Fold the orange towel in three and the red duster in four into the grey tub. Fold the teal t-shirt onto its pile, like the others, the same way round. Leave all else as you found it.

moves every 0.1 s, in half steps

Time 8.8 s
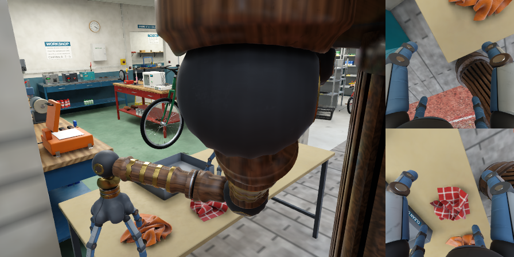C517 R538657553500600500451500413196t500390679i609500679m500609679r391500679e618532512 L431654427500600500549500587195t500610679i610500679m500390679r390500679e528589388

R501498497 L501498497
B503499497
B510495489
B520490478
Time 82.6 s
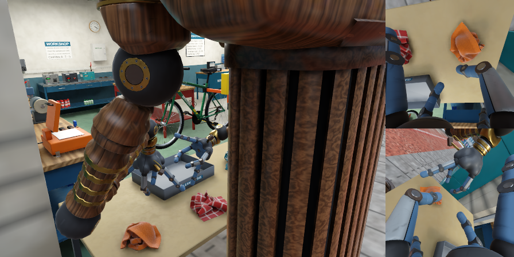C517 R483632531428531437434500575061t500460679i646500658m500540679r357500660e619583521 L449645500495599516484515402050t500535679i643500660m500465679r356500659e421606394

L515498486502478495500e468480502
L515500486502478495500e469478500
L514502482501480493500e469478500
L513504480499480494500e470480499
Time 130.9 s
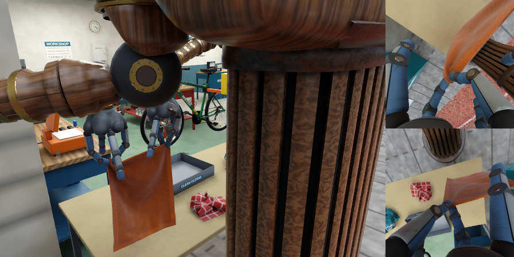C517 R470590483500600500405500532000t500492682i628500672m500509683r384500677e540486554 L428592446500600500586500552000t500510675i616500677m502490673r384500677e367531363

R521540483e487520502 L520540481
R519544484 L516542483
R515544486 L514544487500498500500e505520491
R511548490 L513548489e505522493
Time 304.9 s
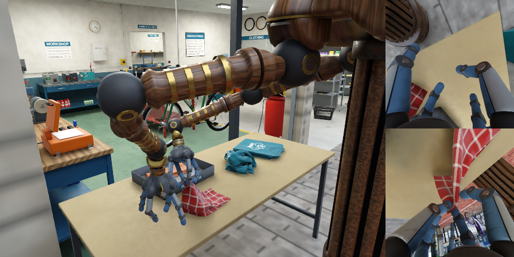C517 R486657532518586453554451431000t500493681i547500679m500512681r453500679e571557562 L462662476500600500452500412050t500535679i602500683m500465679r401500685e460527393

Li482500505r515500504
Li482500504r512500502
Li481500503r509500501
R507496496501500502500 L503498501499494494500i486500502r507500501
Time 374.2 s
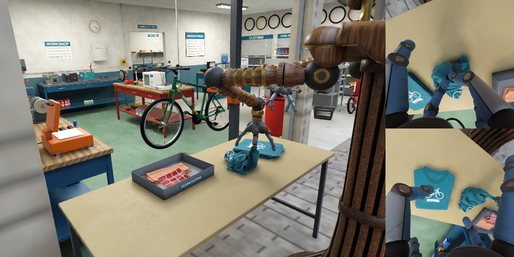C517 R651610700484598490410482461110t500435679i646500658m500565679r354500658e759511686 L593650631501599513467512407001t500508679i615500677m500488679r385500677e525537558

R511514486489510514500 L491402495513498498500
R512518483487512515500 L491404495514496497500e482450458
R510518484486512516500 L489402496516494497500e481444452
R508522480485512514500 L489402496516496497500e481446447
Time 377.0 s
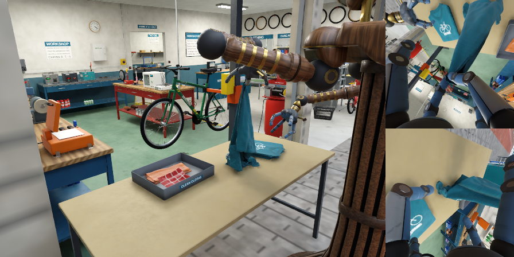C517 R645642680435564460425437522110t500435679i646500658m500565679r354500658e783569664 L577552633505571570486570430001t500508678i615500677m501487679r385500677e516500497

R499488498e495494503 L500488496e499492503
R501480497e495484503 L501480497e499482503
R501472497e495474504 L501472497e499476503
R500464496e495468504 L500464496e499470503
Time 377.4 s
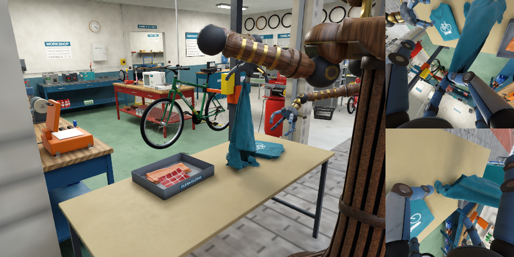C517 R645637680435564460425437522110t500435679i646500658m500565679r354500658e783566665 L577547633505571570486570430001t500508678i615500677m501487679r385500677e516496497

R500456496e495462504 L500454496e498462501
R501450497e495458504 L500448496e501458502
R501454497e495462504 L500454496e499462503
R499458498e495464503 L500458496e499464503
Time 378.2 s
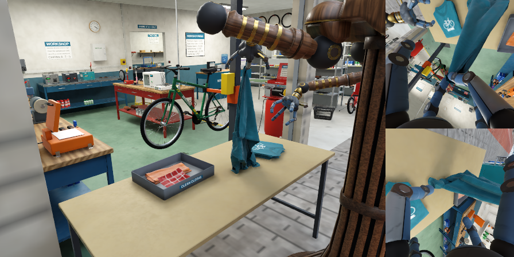C517 R645618680435564460425437522110t500435679i646500658m500565679r354500658e783548665 L577528633505571570486570430001t500508678i615500677m500487679r385500677e516478496

R501456497e495460504 L500456496e499460503
R500458496e495462504 L500458496e499462503
R500458496e495462504 L500456496e499464503
R499458498e493462504 L500458496e499464503
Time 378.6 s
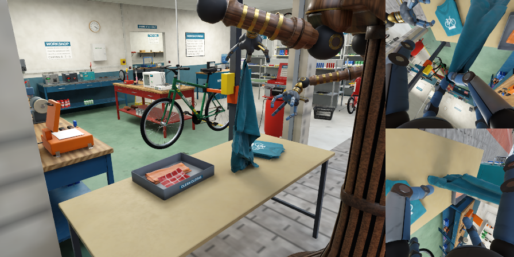C517 R645608680435564460425437522110t500435679i646500658m500565679r354500658e783538665 L577518633505571570486570430001t500508678i615500677m500487679r385500677e516468496

R499456498e493462504 L500458496e499462503
R500458496e495462503 L500460496e499462503
R500458496e495460504 L500458496e499462503
R501460497e495462504 L500458496e499462503
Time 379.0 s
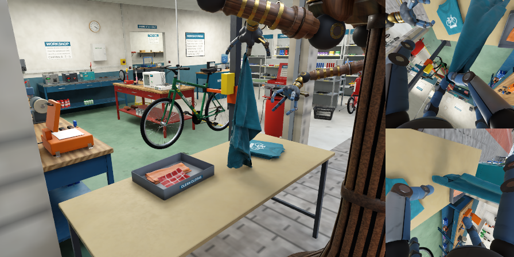C517 R645599680435564460425437522110t500435679i646500658m500565679r354500658e783529665 L577510633505571570486570430001t500508678i615500677m500487679r385500677e516459496

R501458497e495464503 L500458496e499462503
R500458496e495462503 L500458496e499462503
R500458496e494460505 L500458496e499462503
R500460496e494462505 L500458496e499464503
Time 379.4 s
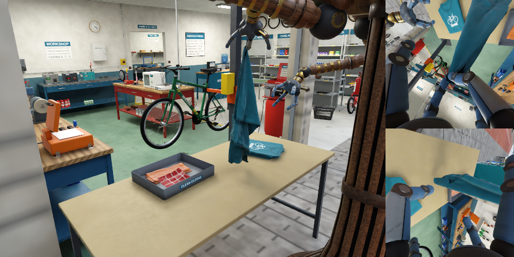C517 R645590680435564460425437522110t500435679i646500658m500565679r354500658e783520665 L577501633505571570486570430001t500508678i615500677m500487679r385500677e516450496

R501460497e493464504 L500460496e499466503
R501458497e495464503 L500458496e499464503
R501458497e493464504 L502460495e499464503
R500458496e494462505 L500458496e499464503
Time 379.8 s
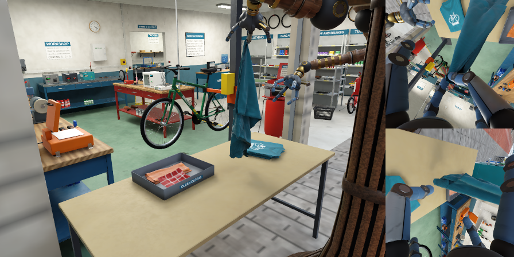C517 R645582680435564460425437522110t500435679i646500658m500565679r354500658e783512664 L577492633505571570486570430001t500508678i615500677m500487679r385500677e516442496

R500462496e494464505 L500460496e499466503
R500466496e493468504 L500464496e499468503
R499470498e493470504 L500472496e497470504
R499478498e491476504 L500478496e497476504
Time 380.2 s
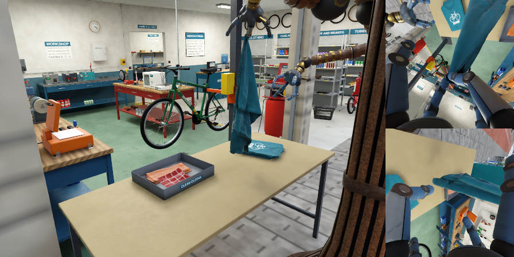C517 R645575680435564460425437522110t500435679i646500658m500565679r354500658e783504665 L577485633505571570486570430001t500508678i615500677m500487679r385500677e516434496

R500488496e493488504 Le497490504
hold
hold
hold
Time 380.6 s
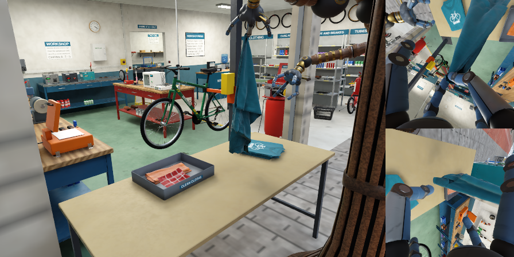C517 R645574680435564460425437522110t500435679i646500658m500565679r354500658e783502664 L577485634505571570486570430001t500508678i615500677m500487679r385500677e516432497

hold
hold
hold
hold
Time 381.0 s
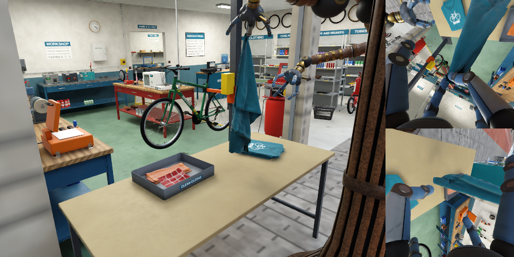C517 R645574680435564460425437522110t500435679i646500658m500565679r354500658e783502664 L577485633505571570486570430001t500508678i615500677m500487679r385500677e516432497

L500496496
hold
hold
hold
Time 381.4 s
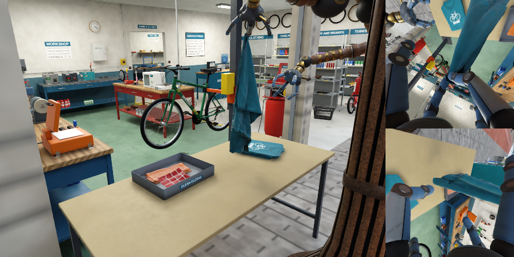C517 R645574680435564460425437522110t500435679i646500658m500565679r354500658e783502664 L577484634505571570486570430001t500508678i615500677m500487679r385500677e516432497

hold
hold
hold
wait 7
Re495522494
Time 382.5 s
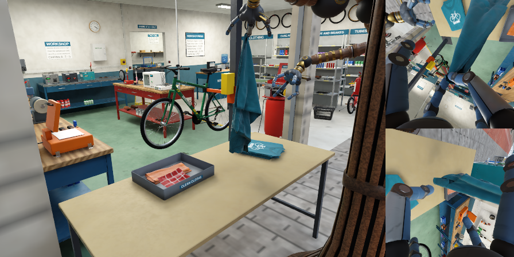C517 R645574680435564460425437522110t500435679i646500658m500565679r354500658e783502664 L577484633505571570486570430001t500508678i615500677m500487679r385500677e516432497

Re493546481
Re492556475
Re488556475
Re485556474
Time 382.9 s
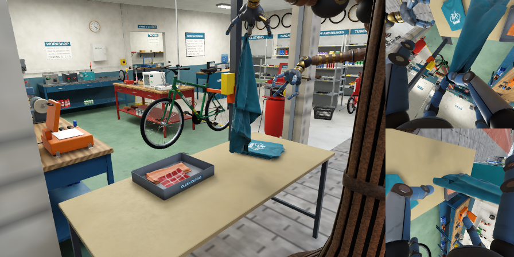C517 R645574680434564460425437522110t500435679i646500658m500565679r354500658e783513658 L577484633505571570486570430001t500508678i615500677m500487679r385500677e516432497

Re483556475
Re481556474
Re478554473
Re476554474
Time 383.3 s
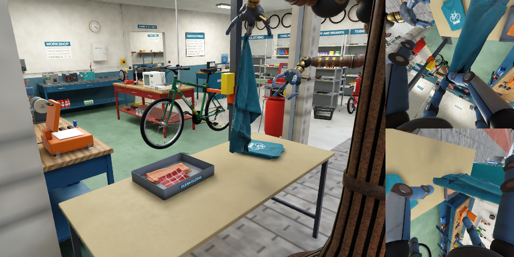C517 R645574680435564460425437522110t500435679i646500658m500565679r354500658e780525651 L577484634505571570486570430001t500508678i615500677m500487680r385500677e516432497

Re472554474
Re470552475
Re467550474
Re465548475
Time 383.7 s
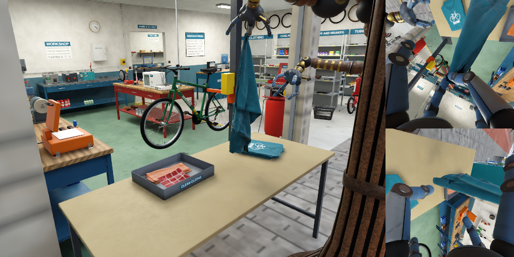C517 R645574680434564460425437522110t500435679i646500658m500565679r354500658e775537644 L577484633505571570486570430001t500507678i615500677m500487680r385500677e516432497

R498498496e462546476
Re459546476
Re459544476
Re457540476
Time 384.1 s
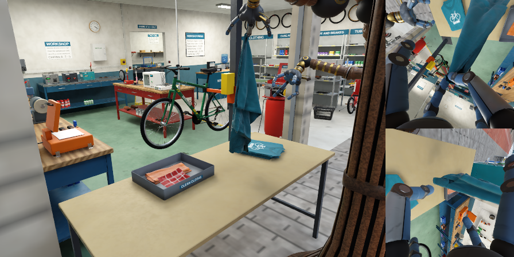C517 R645574680434564460425437522110t500435679i646500658m500565679r354500658e767548637 L577484633505571570486570430001t500507678i615500677m500487680r385500677e516432497

Re455538477
Re454536478
Re453534481
Re453532481
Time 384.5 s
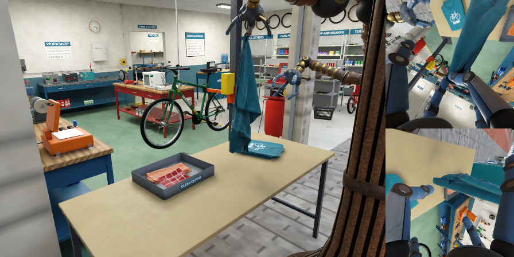C517 R645574680434564461425437522110t500435679i646500658m500565679r354500658e757556631 L577484633505571570486570430001t500507678i615500677m500487680r385500677e516432497

Re452528484
Re452526484
Re453524485
Re455520486
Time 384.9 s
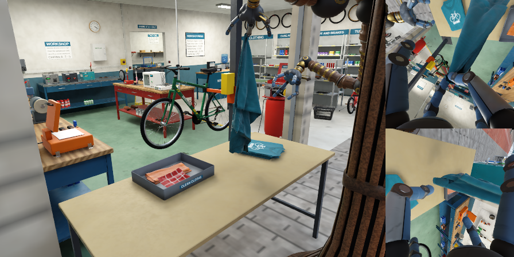C517 R645574680434564460425437522110t500435679i646500658m500565679r354500658e747563626 L577484633505571570486570430001t500507678i615500677m500487680r385500677e516432497

Re456516488
Re457516490
Re461514493
Re463510493
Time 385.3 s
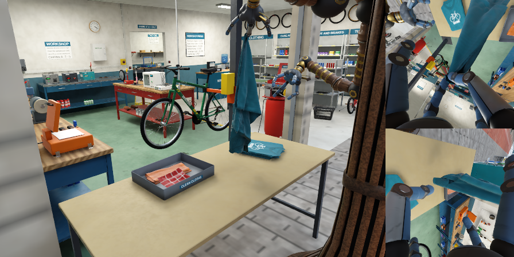C517 R645574680434564460425437522110t500435679i646500658m500565679r354500658e738567622 L577484633505571570486570430001t500507678i615500677m500487680r385500677e516432497

Re463508493
Re466508494
Rt500503500m500497500e472508494 L503498496502498499500
R502498490496504502500t500509500m500491500 L500498500501494497500
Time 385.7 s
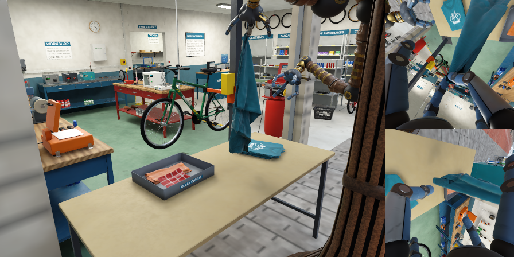C517 R645574680434564460425437522109t500436679i646500658m500564679r354500658e730569619 L576484633504571571487571430001t500507678i615500677m500487680r385500677e516432497

R502498481492510502500t500512500m500488500e489510474 L495498504502488495500
R503500474487518504500t500512500m500488500e481514456 L493498508501482493500
R502500468483522506500t500512500m500488500 L492496511501478493500
R498500465483522506500t500504499i500500501m500495499 L490496512503476492500
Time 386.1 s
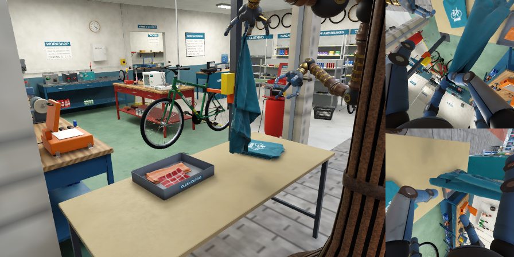C517 R645574675428558463431438537081t500450679i646500658m500551679r354500658e724573608 L575484636499570571499571430001t500507678i615500677m500487680r385500677e516432500

R498500468485520505500t500514496i495500505m500480494r503500503 L488498512502476490500
R497500470485520505500t500502500i499500500m500497500r500500499 L488498512502478490500
R495498471485518505500t500507499i499500501m500491498r501500501 L488498512503480492500e502496521
R494500470485518505500t500515494i499500501m500480492r504500504e458504447 L490498512504478494500e501496524
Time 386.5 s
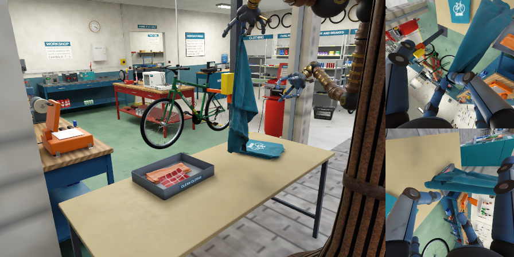C517 R643574668420551469441440555063t500458678i642500661m500541677r355500659e711575593 L571484639492570571517571432001t500507678i615500677m501487680r385500677e516432504

R496500469482520504500t500497501i505500496m500504502r499500499e466500443 L491498513503478492500
R496502464480524505500e460498433 L492498515502478490500
R494502465483522506500 L490496516503476492500
R489500470483520506500r498500498 L489496514501476493500
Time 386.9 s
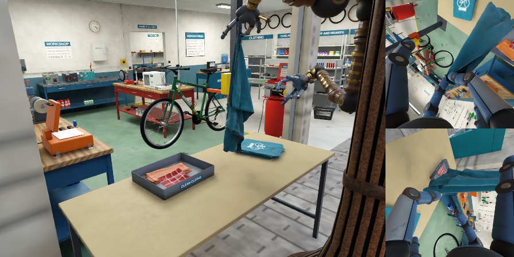C517 R641574662413544477454446571067t500456678i644500660m500543678r355500658e701575579 L568484643484569570533571438001t500507678i615500677m501487680r385500677e516433511

R487500473483522506500e474492443 L489498514501476493500
R485500474483522506500e484490441 L488498517503476492500
R487500473483520506500e487488442 L488498517503476492500
R486498476483522506500e490486443 L490498516502476490500
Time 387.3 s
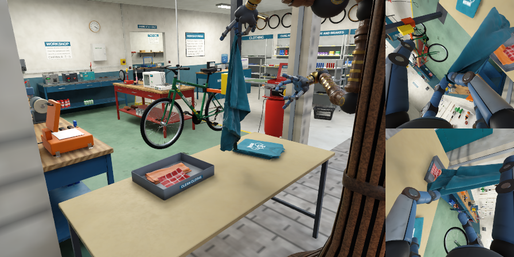C517 R638574657408537487470455584070t500455679i644500659m500544679r354500657e696572565 L564484646477570567549568446001t500507678i615500677m502487680r385500677e516432517

R481500476483522506500e491486442 L490498516505476491500
R480500477485520505500e484482441 L491498518505474493500
R479500475485520505500e474478442 L489498519505474493500
R479500475485522505500 L489498519505474493500
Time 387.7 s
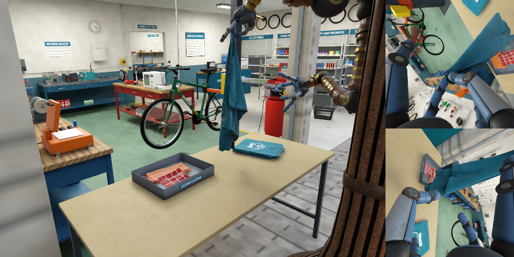C517 R632574652405532498486465593070t500455679i644500659m500544679r354500657e691568551 L561484651469570564563566459001t500507678i615500677m502487680r385500677e517433525

R479500475483522506500 L488500517507474492500e509502536
R478500473483520506500e449460441 L486498518507472492500
R478500473485520505500e430450443 L489498519505474493500
R476498474485522505500e430446443 L489498519505474493500
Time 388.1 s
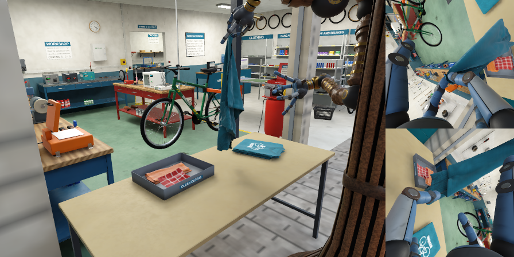C517 R627574647405529510503478597070t500455679i644500659m500544679r354500657e680559537 L557484655461570560574563476001t500507678i615500677m503487679r385500677e519433532

R473498473485522505500e431442445 L487500520507474492500
R473500473485522505500e434438448 L487500520507474492500
R473498473483520506500e446436449 L489500519505474493500
R478498473485518505500e459440453 L491500518505474493500
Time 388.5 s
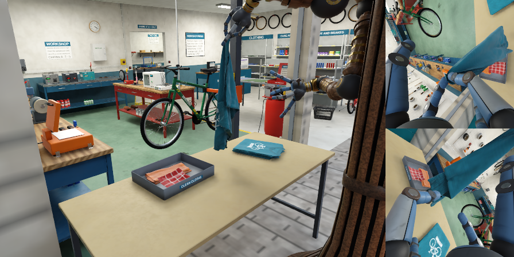C517 R620574641406527522520490598070t500455679i644500659m500544679r354500657e666545524 L552485659454570554581558495001t500507678i615500677m504487679r385500677e521435540

R481500474487518504500e464442458 L492500520505476493500
R484500481489514505500e471454468 L496498515505482496500
R488498486493510504500 L498496510504488498500
R496498491496506502500 L501498506502494499500
